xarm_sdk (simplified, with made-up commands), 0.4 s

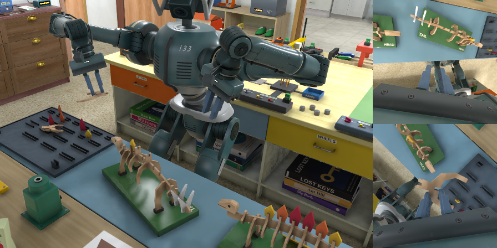R 403 -99 256, -4 29 -96, 80 -57 -20, 20. L 390 340 315, 0 -27 -96, -19 -94 27, 19. Base. Camera 1121 774 745, -72 -50 -49, -58 81 3
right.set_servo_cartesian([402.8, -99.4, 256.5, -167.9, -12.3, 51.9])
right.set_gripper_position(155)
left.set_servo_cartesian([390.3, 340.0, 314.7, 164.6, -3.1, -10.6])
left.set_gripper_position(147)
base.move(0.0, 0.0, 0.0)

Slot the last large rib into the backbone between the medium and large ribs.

right.set_servo_cartesian([406.7, -56.8, 278.0, -156.1, -19.5, 38.1])
right.set_gripper_position(3)
left.set_servo_cartesian([406.5, 243.0, 341.7, 152.9, -3.3, -6.4])
